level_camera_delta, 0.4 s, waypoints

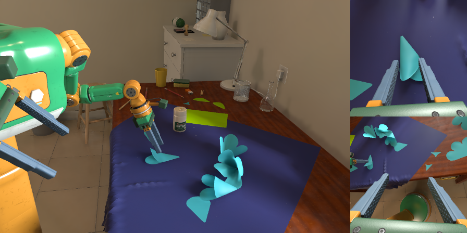R -200 273 410, 56 77 31, 3 35 -94, 80. L -40 538 852, 39 92 -1, -9 3 -99, 40. Camera 593, 1 44 90, 100 -3 0

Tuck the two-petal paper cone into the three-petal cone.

R500500500 L498500499500489500540
